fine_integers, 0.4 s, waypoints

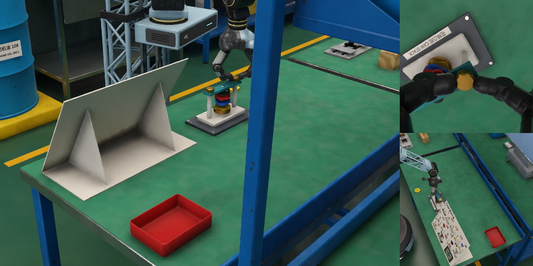R 532 -356 977, 2 2 -100, 75 67 3, 18, tips 0 -23 157, 30 102 174, 0 18 159, -30 102 174. Base. Camera 1174 -1846 1640, -41 78 -47, 88 47 2
53224,-35635,97701,12799,28573,372,1828,0,-2332,15715,3034,10173,17412,0,1825,15855,-3034,10216,17364,0,0,0

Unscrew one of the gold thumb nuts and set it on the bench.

53401,-35541,97501,618,31369,488,393,0,-1528,15387,3034,10825,16948,0,677,15322,-3034,9720,17517,5,-2,2
